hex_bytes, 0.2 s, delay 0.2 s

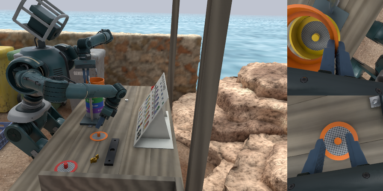R -215 537 962, -49 87 2, 4 0 100, 36. L -318 379 1170, 5 97 -25, -97 -1 -22, 4. Base. Camera 613, 1 37 93, 100 -2 0

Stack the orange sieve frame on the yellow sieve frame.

800800800800800800AD1800800800800800800FFF800800800
